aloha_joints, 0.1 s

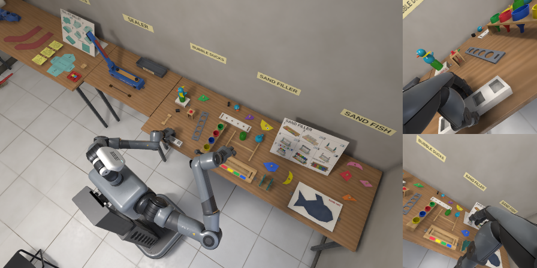R joints 31 82 4 131 80 -95 48, 492 -290 520, 0 0 -100, 100 0 0, 96, tips 17 -13 122, 29 106 123, 6 107 125, -18 107 121. L joints 8 44 -46 102 2 -56 70, 523 222 33, 0 -2 -100, -99 -17 0, 34, tips 16 -21 123, 26 -71 124, 6 -71 124, -13 -40 61. Torso joints 757. Base. Camera 79 -603 1798, 31 34 -89, 67 -74 -5
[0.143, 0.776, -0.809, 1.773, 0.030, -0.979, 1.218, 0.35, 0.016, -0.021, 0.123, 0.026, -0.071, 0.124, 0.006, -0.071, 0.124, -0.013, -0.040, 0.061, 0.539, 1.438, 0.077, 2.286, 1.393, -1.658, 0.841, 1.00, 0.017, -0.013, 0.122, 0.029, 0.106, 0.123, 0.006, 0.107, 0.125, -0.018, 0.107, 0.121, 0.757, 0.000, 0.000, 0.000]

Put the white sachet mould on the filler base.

[0.144, 0.800, -0.791, 1.833, 0.058, -1.023, 1.203, 0.20, 0.019, -0.048, 0.115, 0.025, -0.057, 0.121, 0.006, -0.056, 0.119, -0.013, -0.041, 0.058, 0.536, 1.438, 0.080, 2.287, 1.393, -1.659, 0.841, 1.00, 0.017, -0.013, 0.122, 0.029, 0.106, 0.124, 0.006, 0.107, 0.125, -0.018, 0.107, 0.121, 0.757, 0.000, 0.000, 0.000]
